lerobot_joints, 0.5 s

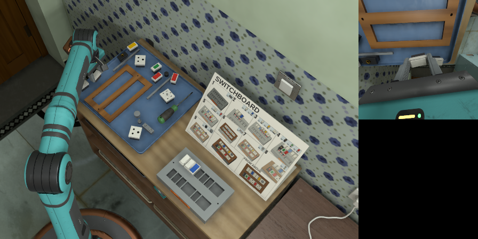R joints -32 7 95 0 78 -62, 631 350 77, 0 0 -100, -100 -6 0, 44. Camera 33 -493 1500, 39 27 -88, 58 -82 0
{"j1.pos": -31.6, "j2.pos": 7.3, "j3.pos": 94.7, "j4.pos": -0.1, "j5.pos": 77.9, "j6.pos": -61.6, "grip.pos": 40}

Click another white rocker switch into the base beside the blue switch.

{"j1.pos": -19.3, "j2.pos": -1.9, "j3.pos": 102.1, "j4.pos": -0.3, "j5.pos": 79.8, "j6.pos": -70.6, "grip.pos": 31}
